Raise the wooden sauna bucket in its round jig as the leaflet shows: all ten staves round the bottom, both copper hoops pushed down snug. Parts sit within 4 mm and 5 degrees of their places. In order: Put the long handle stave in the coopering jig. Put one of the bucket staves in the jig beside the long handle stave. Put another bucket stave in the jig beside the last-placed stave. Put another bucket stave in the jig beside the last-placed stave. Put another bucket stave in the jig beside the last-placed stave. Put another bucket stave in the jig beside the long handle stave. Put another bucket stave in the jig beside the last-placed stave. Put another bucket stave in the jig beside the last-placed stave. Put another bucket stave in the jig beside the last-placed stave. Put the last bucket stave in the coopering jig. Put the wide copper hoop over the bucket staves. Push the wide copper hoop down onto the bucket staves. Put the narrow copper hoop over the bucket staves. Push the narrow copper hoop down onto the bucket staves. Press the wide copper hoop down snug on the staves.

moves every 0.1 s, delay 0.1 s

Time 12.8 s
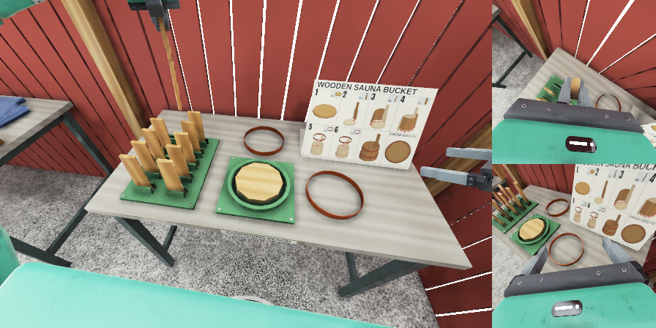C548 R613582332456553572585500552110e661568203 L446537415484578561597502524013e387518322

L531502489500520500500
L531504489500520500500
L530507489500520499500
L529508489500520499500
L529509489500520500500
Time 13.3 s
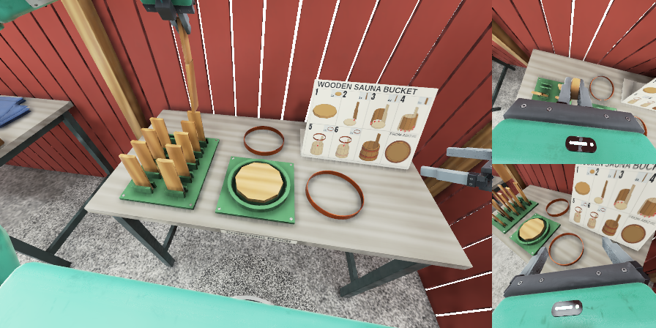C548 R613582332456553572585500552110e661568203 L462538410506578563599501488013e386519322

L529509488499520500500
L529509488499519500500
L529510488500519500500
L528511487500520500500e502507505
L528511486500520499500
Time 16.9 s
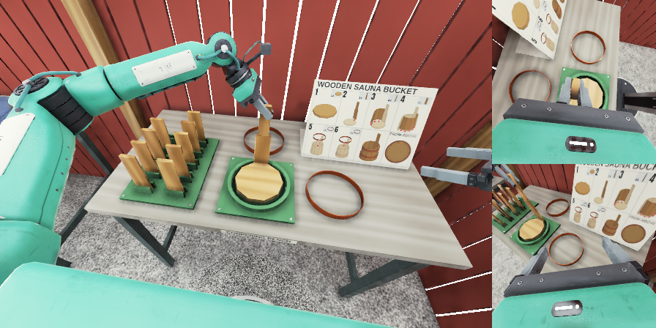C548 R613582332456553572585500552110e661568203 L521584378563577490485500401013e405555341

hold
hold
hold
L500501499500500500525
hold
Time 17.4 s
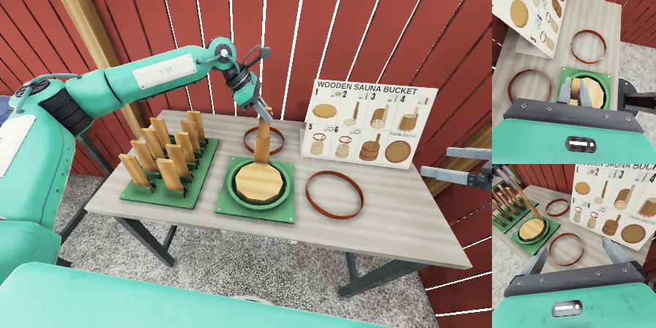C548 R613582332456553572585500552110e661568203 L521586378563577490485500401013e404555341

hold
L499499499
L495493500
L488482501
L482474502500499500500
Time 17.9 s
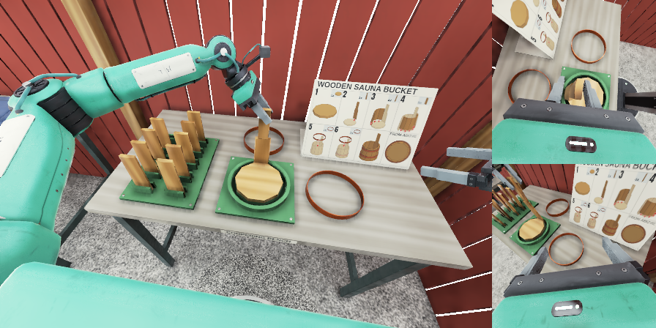C548 R613582332456553572585500552110e661568203 L520584378563577490485500401038e404555341

L481472502500497500500
L484479504500493500500e487485493
L486488506500487500500
L487496508500482499500
L487500509501480499500
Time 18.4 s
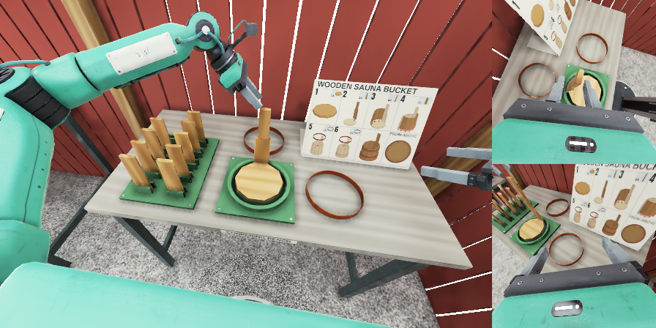C548 R613582332456553572585500552110e661568203 L512574381563577499499500400038e397549337

L487501510501480500500
L487501510500481500500
L488503509500481500500
L487503510501480500500
L487503510501480500500
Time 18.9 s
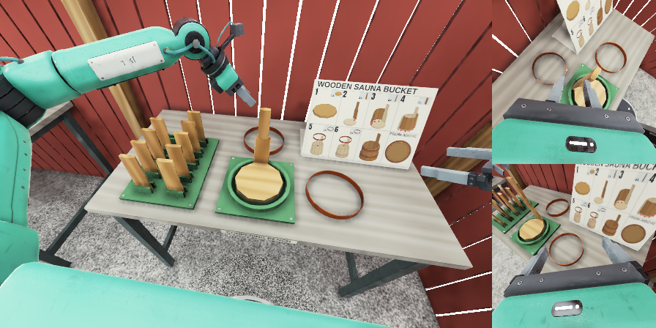C548 R613582332456553572585500552110e661568203 L505575386560577522534500406038e390545333

L486503509500481500500
L486503509500481500500
L486504509500480501500
L487504509501480501500
L487504509501480500500e501491499
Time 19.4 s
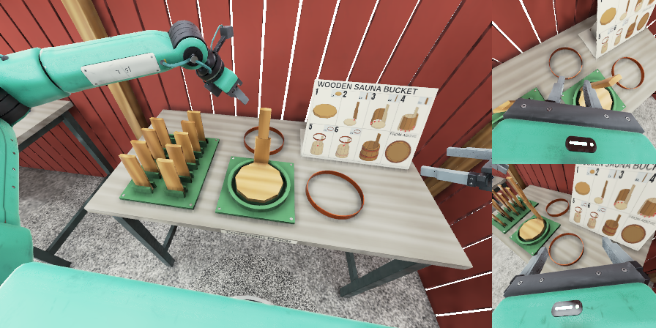C548 R613582332456553572585500552110e661568203 L498577392548577542565501424038e388542331

L486504509500480500500
L485504509500480500500
L486504509500481501500
L486505508500481501500
L486504508501480500500
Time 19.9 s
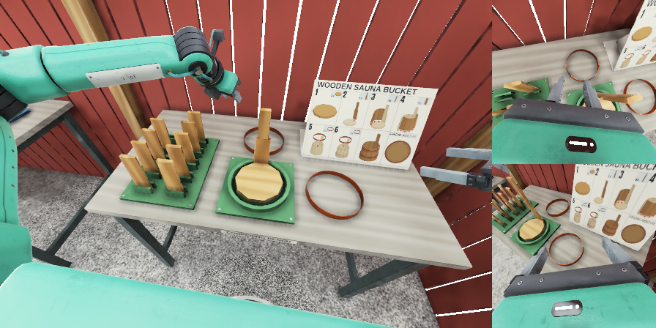C548 R613582332456553572585500552110e661568203 L491580397530578556587502451038e389539331

L485504508501480500500
L485504508500480501500e509494504
L486505508500481501500e511494505
L487504508500481500500e513496506
L486504508500480500500
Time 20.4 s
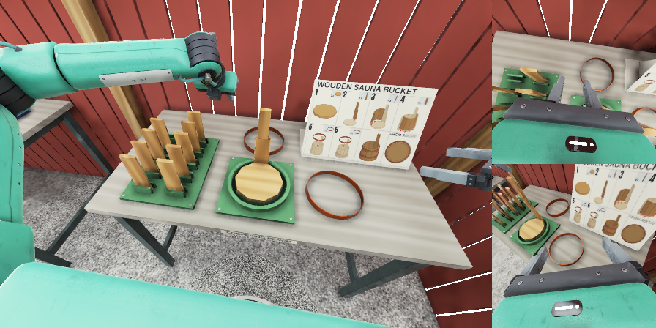C548 R613582332456553572585500552110e661568203 L484582402508577563599503484038e393537333

L486504508500480501500
L486505507500480501500
L487506507500481500500
L487506508500481500500
L488506508500481501500
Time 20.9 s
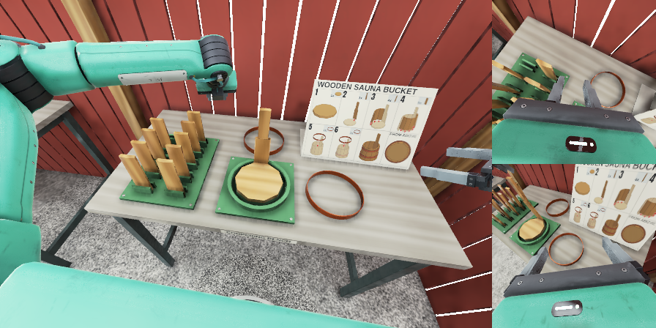C548 R613582332456553572585500552110e661568203 L477585406485578561598503520038e399536336

L489506508500480501500
L490507507500480501500
L489507507500480500500e518501507
L489507506501481500500e517500506
L489507506501481500500
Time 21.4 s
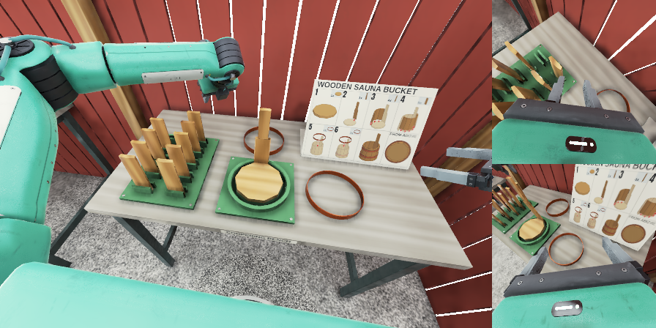C548 R613582332456553572585500552110e661568203 L472588410464578551585504553038e408538340

L489508505500481501500
L489509505499480500500
L490509504500480500500
L490508503500480500500
L490508503500481500500
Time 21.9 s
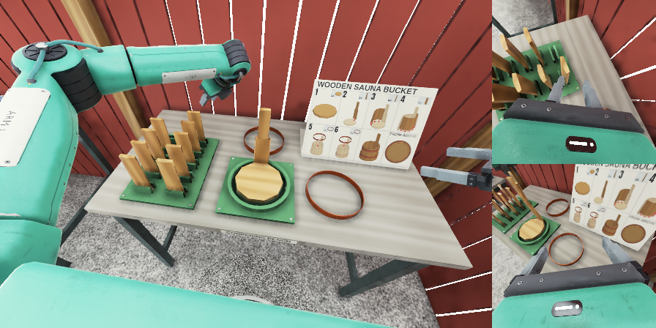C548 R613582331456553572585500552110e661568203 L467593413448578535561505579038e417540343

L489509503500481500500
L490510503500481500500e518499503
L490510502500480500500e520497503
L490509500500481500500e518496502
L488512499500483500500e514500502
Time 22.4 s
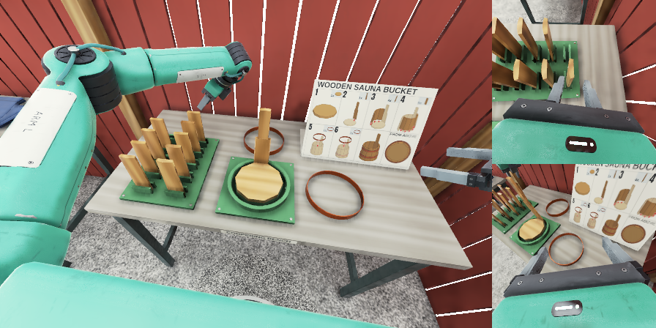C548 R613582331456553572585500552110e661568203 L461599415438578512526506596038e427542346

L489510500500488500500
L492508499500494500500
L496504499
hold
hold
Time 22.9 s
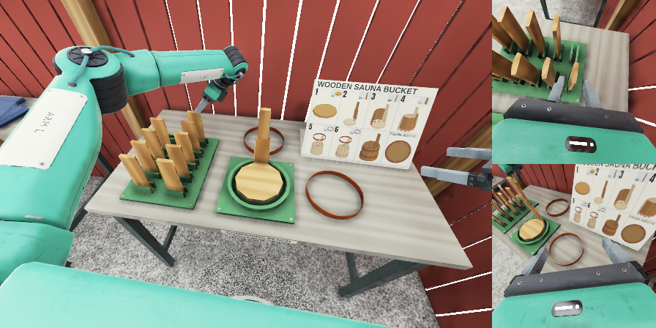C548 R613582331456553572585500552110e661568203 L458602415437578505515506599038e429543346

hold
L492509500
L485518500
L481523500499500500500
L482520500
L486516500
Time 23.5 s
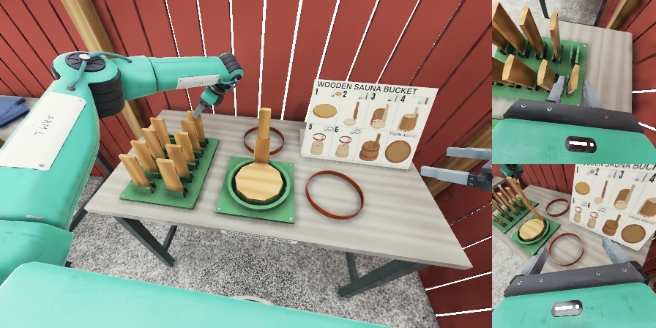C548 R613582331456553572585500552110e661568203 L454608415437577505515507599038e426546346

L489512500
L493507499
L497502499
hold
hold
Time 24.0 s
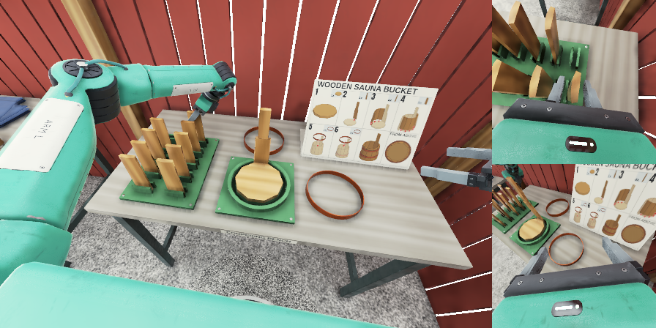C548 R613582331456553572585500552110e661568203 L449613416437577504515507599038e423548346

hold
L500500499500500500462
hold
L499500499
hold
L499498499
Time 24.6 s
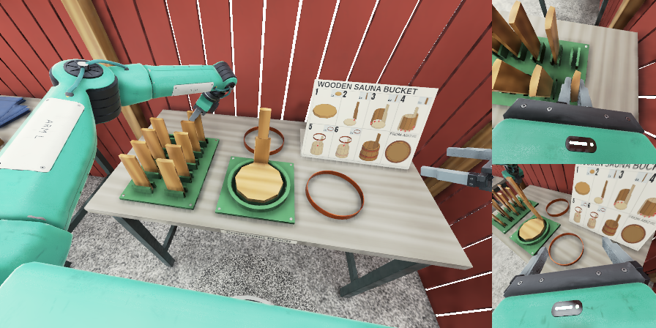C548 R613582331456553572585500552110e661568203 L449613416437577504515507599013e423548346

L499488499
L500478499
L501474499500502500500
L502476498500506500500
L505480497500512500500
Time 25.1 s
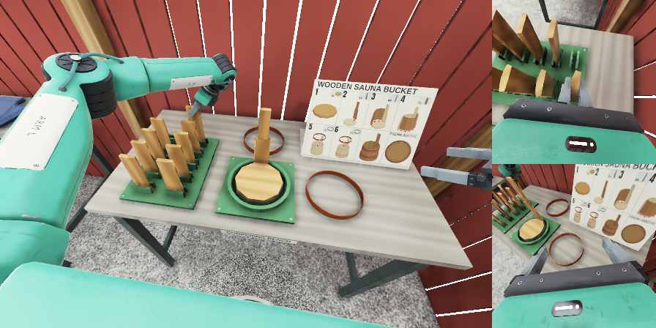C548 R613582331456553572585500552110e661568203 L449605416437577506517507598013e422543345

L508485495500517500500
L511489494500519500500
L513491493500519500500
L515492493500519500500
L515493492500519500500
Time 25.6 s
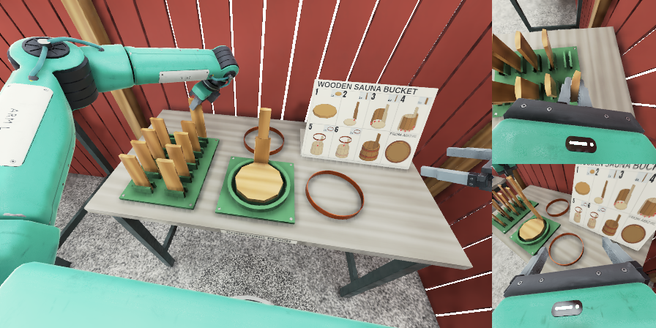C548 R613582331456553572585500552110e661568203 L454598414441577523543507590013e416538343

L515493492500520500500
L515493492500520499500
L515493492500519499500
L515494492500519500500
L516495491500519500500e491492495
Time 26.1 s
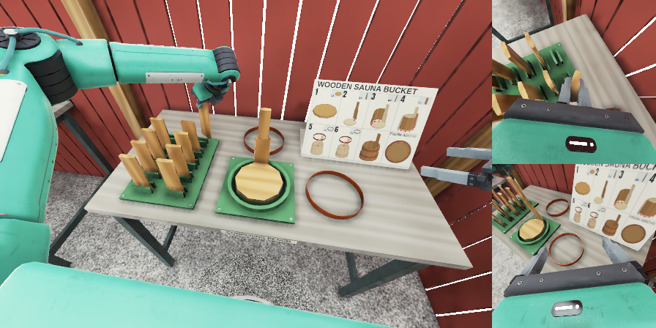C548 R613582332456553572585500552110e661568203 L462594410453578542572506569013e410534340

L516494491500519500500
L516493490500520500500
L516495490499520500500
L516495490500519500500
L516495490500519500500
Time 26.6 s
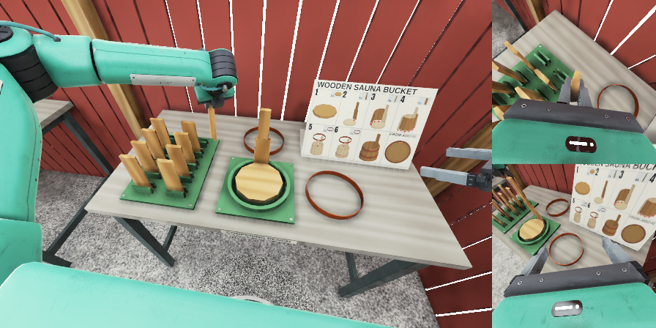C548 R613582332456553572585500552110e661568203 L471592406470577556592507540013e404531337

L517495489500520499500
L516495489500520499500
L516495488500519500500e490497494
L516496488500519500500e490497494
L516497487500520500500e491500495
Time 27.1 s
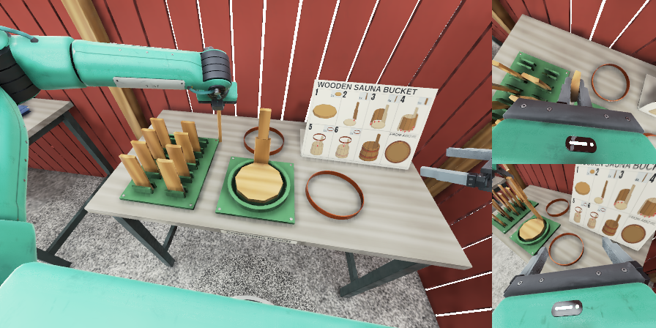C548 R613582332456553572585500552110e661568203 L480589401491577563600506506013e399530334

L516498486500520500500e490501495
L516498486500519500500
L516499486500519500500
L516501486500520499500
L515503486500520499500
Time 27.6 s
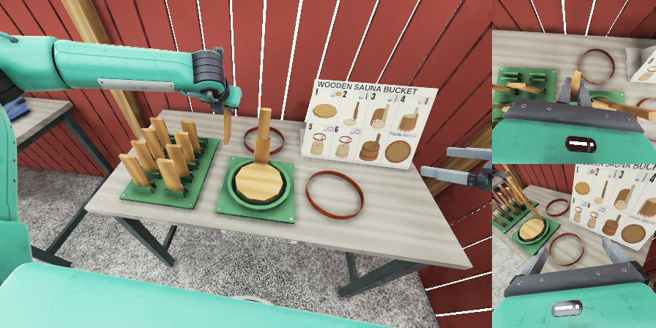C548 R613582332456553572585500552110e661568203 L489588394513577562595507471013e394531332

L516505486500519500500
L516505487500519500500
L516506487499519500500e496503499
L515507487500520500500e497503499
L515508487500520500500
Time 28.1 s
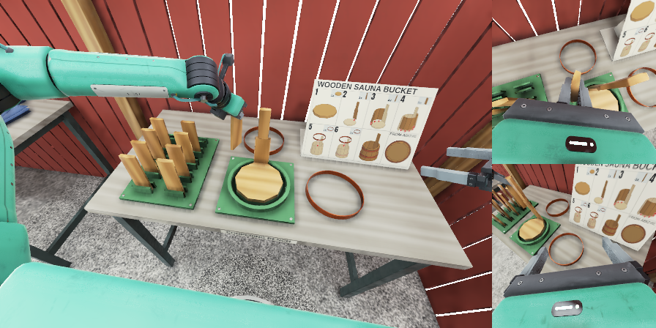C548 R613582332456553572585500552110e661568203 L498591387536578552578506437013e390534331

L514509487500520500500
L513510488500519499500
L511513489500518499500
L507517492500515500500
L503518495500510500500
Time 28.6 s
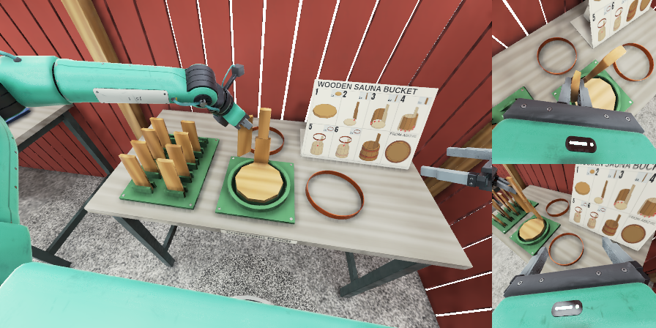C548 R613582332456553572585500552110e661568203 L505595382551577538554506416013e390538331

L501514497500505500500
L500508498
hold
hold
hold
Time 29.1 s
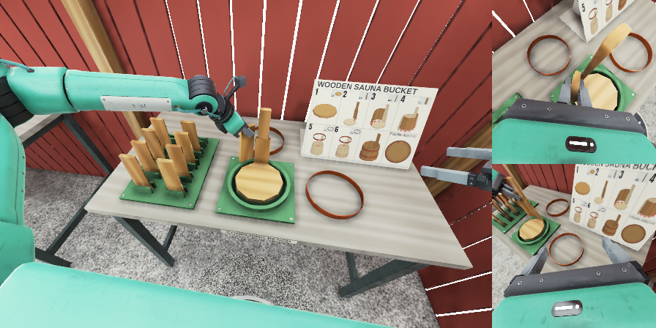C548 R613582332456553572585500552110e661568203 L506602380554577533546506411013e390542332

L501505497e502498501
L502510494
L502512494
L501512496
L500511498
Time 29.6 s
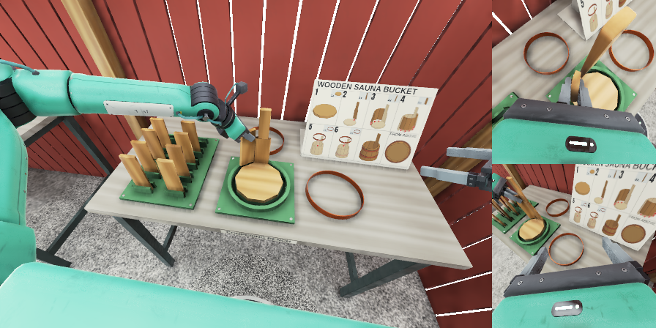C548 R613582332456553572585500552110e661568203 L507606379554577533546506411013e390542333

L499510499
L499510500
L499510500
L499510499
L500508498
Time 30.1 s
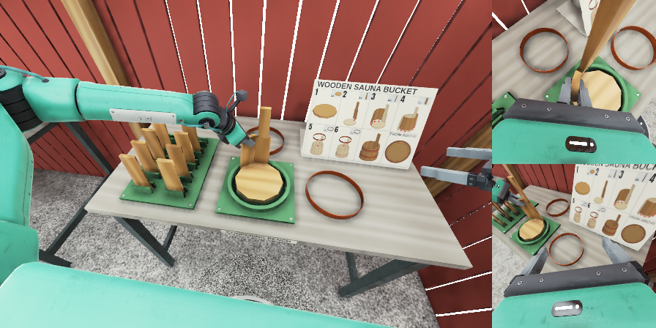C548 R613582332456553572585500552110e661568203 L507611379554577533546506411013e391546333

L500505498
L500502499
L499501499
hold
L499501499500500500525
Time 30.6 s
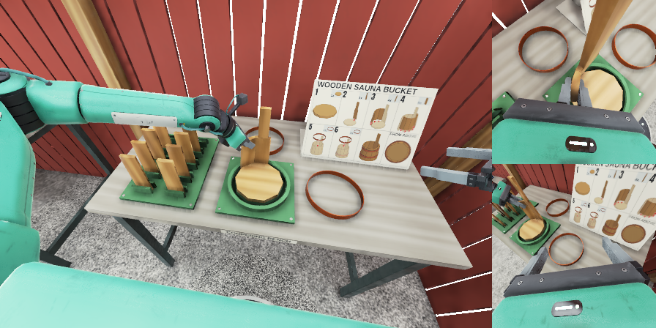C548 R613582332456553572585500552110e661568203 L507613379554577533546506411013e391547334

hold
hold
hold
L499497499
L494488496
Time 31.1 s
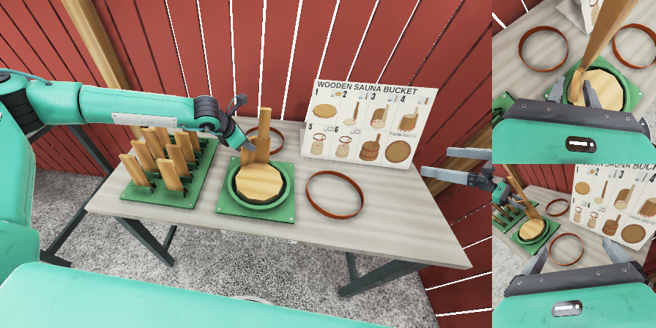C548 R613582332456553572585500552110e661568203 L507613378554577533546506411038e391547334

L487478492e487486490
L484473490500499500500
L485474491500497500500
L487481496500490500500
L488488501500484500500
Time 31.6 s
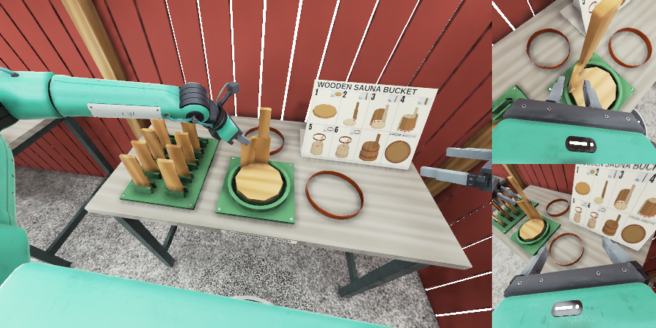C548 R613582332456553572585500552110e661568203 L501602375553577535549506413038e385542329

L488493504500481500500
L487494506500481500500e503494500
L487495507500481500500e504493501
L487496508500481500500
L487497508500481500500
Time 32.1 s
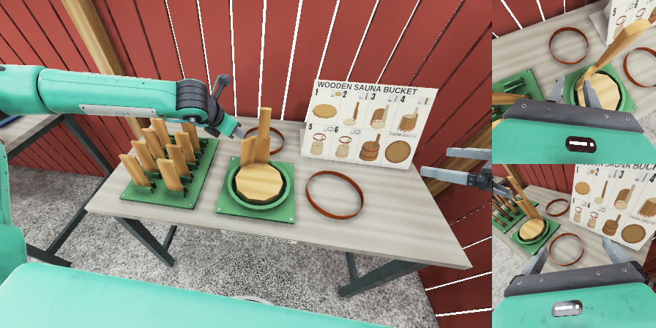C548 R613582332456553572585500552110e661568203 L494598378538577551575506434038e384539328

L487497508500480500500
L487497508500480500500
L487497508500481500500e511495505
L487498508500481501500
L487497507501481501500
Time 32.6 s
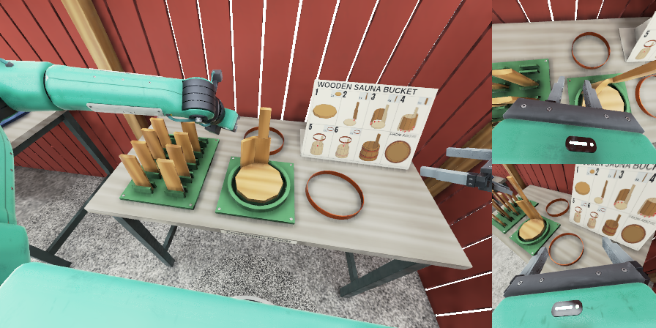C548 R613582332456553572585500552110e661568203 L488597383519578560593506464038e388538330

L487498507501481500500
L487498507500481500500
L487498507500481500500e513495506
L487498507500480500500
L487498507500481500500
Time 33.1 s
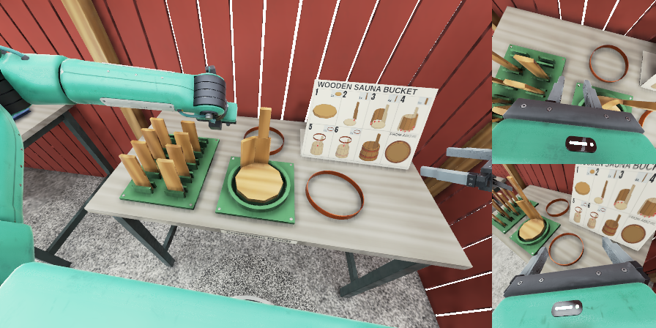C548 R613582332456553572585500552110e661568203 L481596387496577563600506498038e393536333

L487498507500481500500
L487499507500481500500
L488499507500481500500
L488499507500481500500
L488499507500481500500e515498506
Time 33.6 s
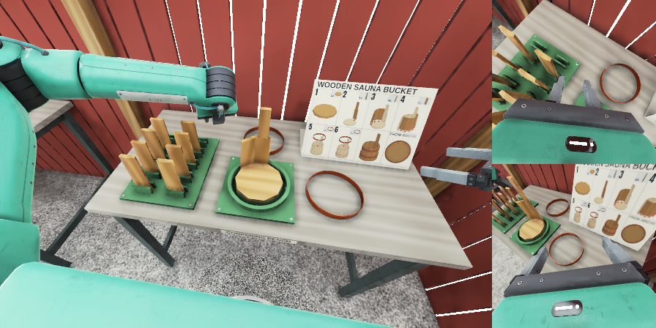C548 R613582332456553572585500552110e661568203 L475595391475578558594506532038e399535336

L487500507501480500500e513497505
L488500506501480500500
L488500505500481500500
L488501505500481500500
L488501506500481500500
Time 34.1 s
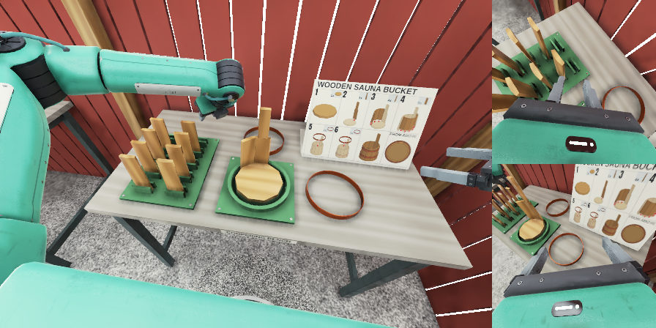C548 R613582332456553572585500552110e661568203 L469595395457578546577506563038e406535339

L488502505500481500500
L488502505500481500500e512496503
L488503504500481500500e514490502
L489502504500481500500e516488502
L489503503500481500500e515491502
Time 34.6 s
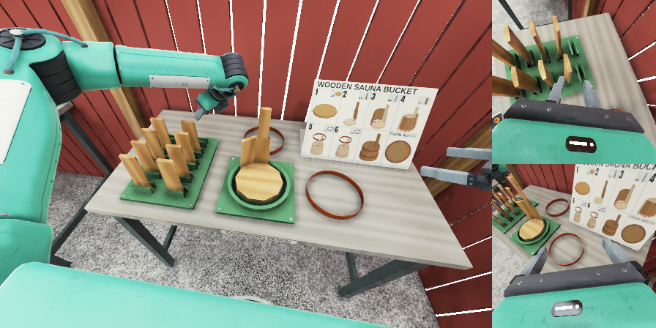C548 R613582332456553572585500552110e661568203 L463596398444578528551506586038e412535341

L489505503501481500500e514496503
L488506502501481500500e512498503
L488508500500483500500e510498502
L488510499500485500500e507501502
L491509499500491500500
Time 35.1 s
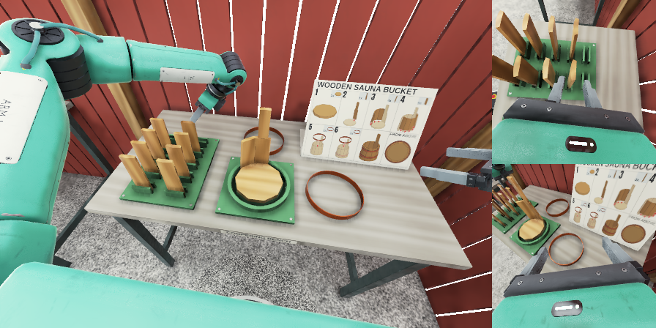C548 R613582332456553572585500552110e661568203 L457600399437577508521506598038e418532342

L495505500
L497502499
L499501499
hold
hold
L492509499
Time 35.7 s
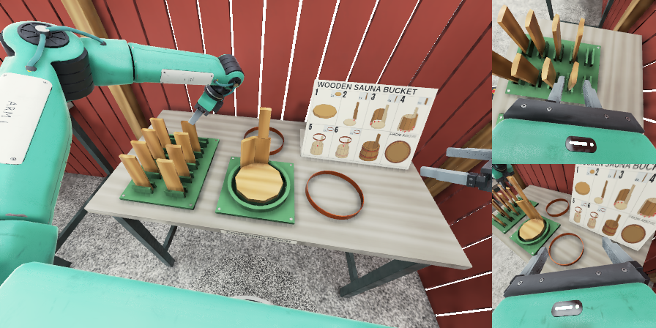C548 R613582332456553572585500552110e661568203 L456602399437577505515506599038e419533342

L485518500
L481522500
L483520500
L487516500
L490512500
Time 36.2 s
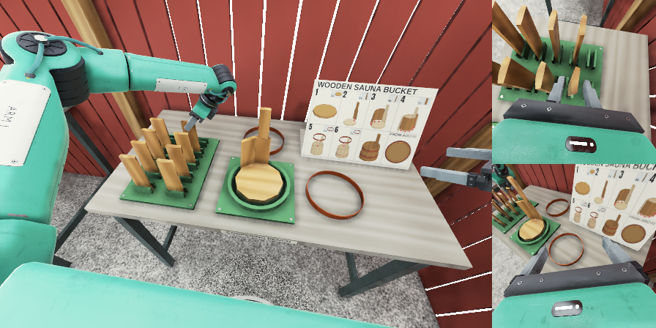C548 R613582331456553572585500552110e661568203 L449610399437577505515506599038e415537342

L493506499
L497502499
hold
hold
hold
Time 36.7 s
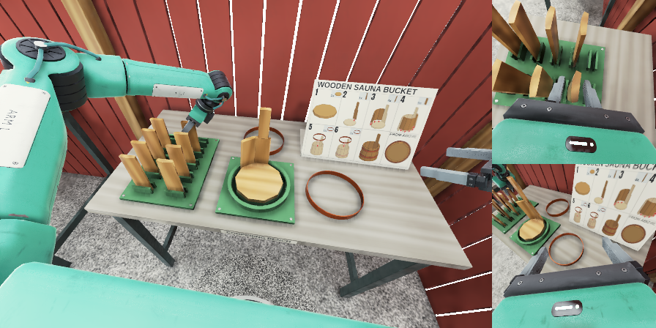C548 R613582332456553572585500552110e661568203 L447613400437577505515506599038e413539342

hold
L500500500
hold
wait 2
L499499499500499500462
hold
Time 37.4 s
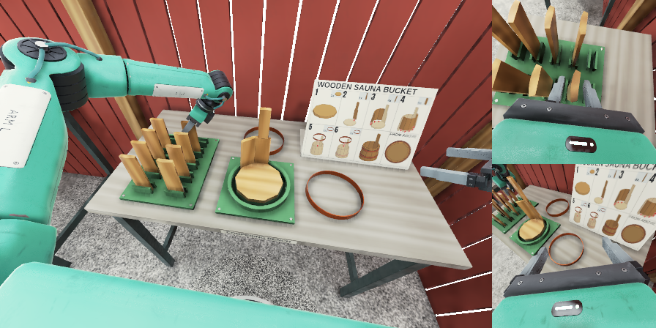C548 R613582332456553572585500552110e661568203 L447613400437577505515506599038e413539342

hold
hold
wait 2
L499495499
L499484499
L500475499500502500500
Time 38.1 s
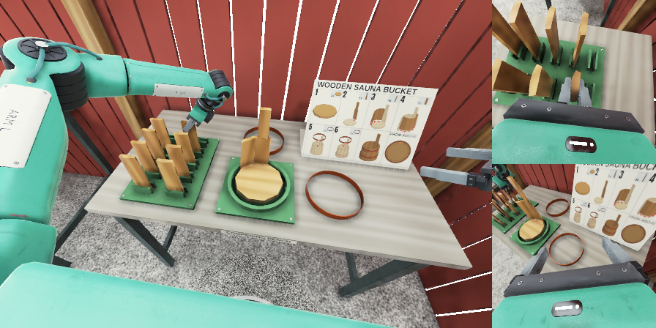C548 R613582331456553572585500552110e661568203 L447612400437577504515506599013e413538342

L501473499500504500500
L503476498500508500500
L506480496500513500500
L509483494500517500500
L511485493500519500500
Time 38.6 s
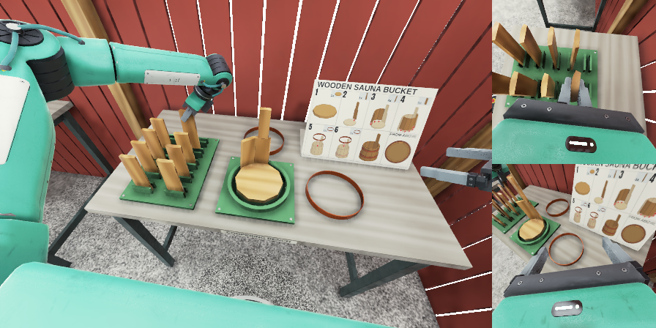C548 R613582331456553572585500552110e661568203 L448600399438577512526506596013e411531339

L512486493500519500500
L513487492500519500500e493485492
L515488491500519500500
L516490490500519500500
L516491489499519500500
